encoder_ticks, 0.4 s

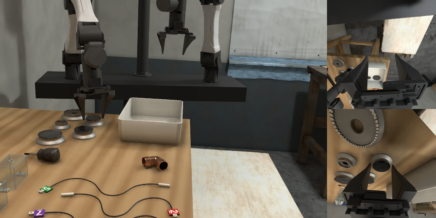R joints 15 36 92 35 89 -1, 481 -181 27, 29 9 -95, -28 96 1, 58. L joints 41 8 88 83 90 42, 252 97 210, 2 -1 -100, -2 100 -2, 75. Camera 1573 -88 384, -95 11 -29, 11 99 5
2224,2454,3091,2446,3063,2042,58,2511,2134,3055,2987,3073,2522,75

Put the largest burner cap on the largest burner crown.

2224,2437,3034,2517,3063,2044,58,2511,2134,3055,2987,3073,2522,75
